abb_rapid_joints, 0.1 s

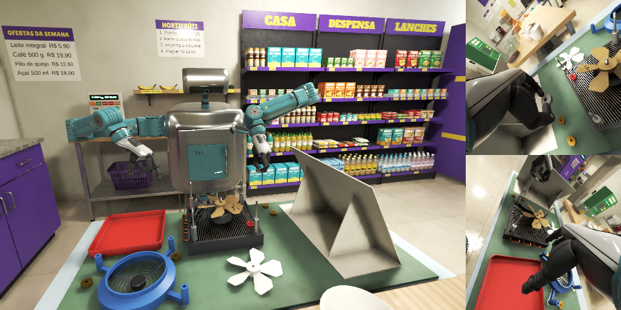R joints 106 73 -77 117 108 -68 -16, 459 -253 996, -1 0 -100, 50 87 0, 72, tips 15 -12 123, 15 106 123, 6 43 75. L joints 140 42 -116 132 74 -77 100, 472 163 981, 0 0 -100, -99 -17 0, 10, tips 18 -29 107, 18 -63 108, 6 -45 63. Torso joints 212. Base. Camera 1264 -113 1291, -94 20 -28, 21 98 -1
T_ROB_R: MoveAbsJ [105.8,73.2,-77.5,117.0,108.3,-68.0,-15.7], vmax, fine, tool0;
T_ROB_R: g_MoveTo 71.7;
T_ROB_R: Set_thumb [14.8,-12.2,122.8];
T_ROB_R: Set_index [15.3,105.7,123.4];
T_ROB_R: Set_middle [6.0,43.2,74.7];
T_ROB_L: MoveAbsJ [140.1,41.7,-116.0,131.8,73.6,-76.6,100.4], vmax, fine, tool0;
T_ROB_L: g_MoveTo 9.8;
T_ROB_L: Set_thumb [17.7,-29.1,106.7];
T_ROB_L: Set_index [17.8,-63.2,108.2];
T_ROB_L: Set_middle [6.1,-44.6,63.0];
Set_torso [211.6];
Set_base [0.0,0.0,0.0];

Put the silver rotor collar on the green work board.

T_ROB_R: MoveAbsJ [105.8,73.2,-77.5,117.0,108.2,-68.1,-15.6], vmax, fine, tool0;
T_ROB_R: g_MoveTo 71.5;
T_ROB_R: Set_thumb [14.9,-12.2,122.5];
T_ROB_R: Set_index [15.2,105.7,123.3];
T_ROB_R: Set_middle [6.0,43.2,74.5];
T_ROB_L: MoveAbsJ [133.6,41.1,-120.1,133.9,63.6,-75.4,106.2], vmax, fine, tool0;
T_ROB_L: g_MoveTo 0.0;
T_ROB_L: Set_thumb [18.2,-35.3,104.1];
T_ROB_L: Set_index [19.7,-55.3,104.8];
T_ROB_L: Set_middle [6.1,-44.7,62.9];
Set_base [0.0,0.1,0.0];
